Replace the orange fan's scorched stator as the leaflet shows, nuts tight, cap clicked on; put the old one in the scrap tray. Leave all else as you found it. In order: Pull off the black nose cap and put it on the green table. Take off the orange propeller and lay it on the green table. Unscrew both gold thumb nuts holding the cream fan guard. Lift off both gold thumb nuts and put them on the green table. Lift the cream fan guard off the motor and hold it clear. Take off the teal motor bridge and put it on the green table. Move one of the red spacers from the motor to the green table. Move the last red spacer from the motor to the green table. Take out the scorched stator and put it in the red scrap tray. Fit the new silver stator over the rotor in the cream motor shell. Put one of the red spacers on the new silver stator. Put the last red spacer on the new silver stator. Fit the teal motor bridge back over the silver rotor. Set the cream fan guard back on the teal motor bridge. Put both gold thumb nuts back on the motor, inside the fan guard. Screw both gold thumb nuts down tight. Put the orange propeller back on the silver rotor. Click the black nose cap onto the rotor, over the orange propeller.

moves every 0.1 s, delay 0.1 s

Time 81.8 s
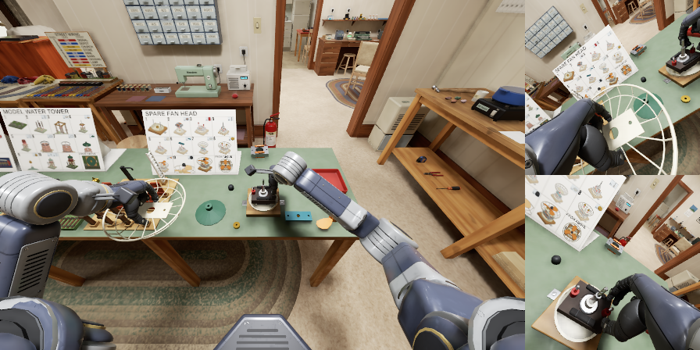C545 R509629359493600500499500600028t515525624i524568626m506568625r490540567l479539560e575608298 L421605318506600500500500400033t515486624i516421625m506455563r490458556l478458551e386608245 E500545

R499511501t500503500i500498500m500498500
R499507501t501507498i500496499m500496499r500500498l500501498
Rt500500501i500501500m500501500r500500501l501500500
Rt500498501r500500501
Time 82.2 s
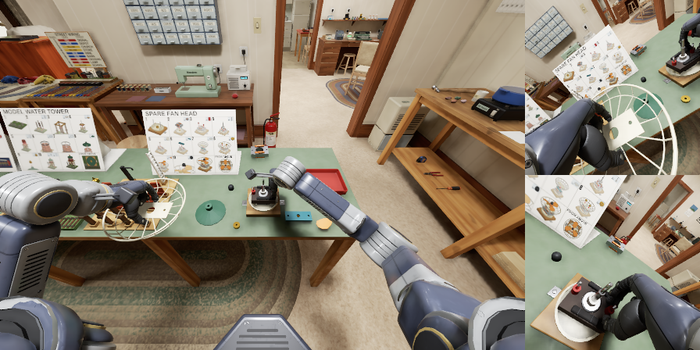C545 R509633359493600500499500600019t516531623i523563625m506565624r490540565l478539558e575610296 L421605318506600500500500400033t515486624i516421625m506455563r490458556l478458551e386608245 E500545

Rm500502501l500500501
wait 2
R499501502i500502501
R499501503
Ri500503501
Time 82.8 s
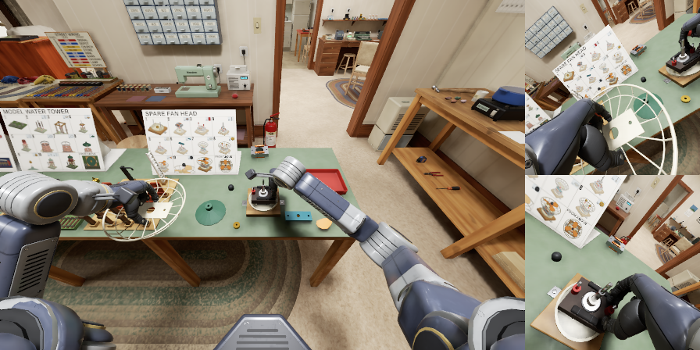C545 R509633360493600500499500600024t515527625i523565625m506567625r490540566l478539559e575610296 L421605318506600500500500400033t515486624i516421625m506455563r490458556l478458551e386608245 E500545

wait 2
Rt500506500i501496500m500495500
hold
Rt500506500i500495500m500494500
Rt500505500i500495500m500494500
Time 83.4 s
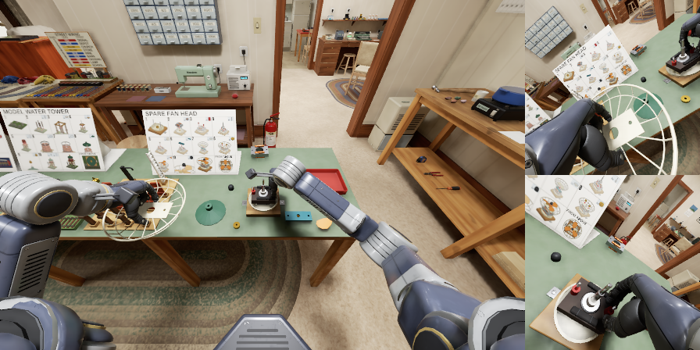C545 R510633360493600500499500600016t515531625i524562625m506563626r490540566l478539559e575610296 L421605318506600500500500400033t515486624i516421625m506455563r490458556l478458551e386608245 E500545

Rt500501500i500495500m500494500
Ri500494500m500494500
Ri500494500m500499499
Rt500503499m500498499
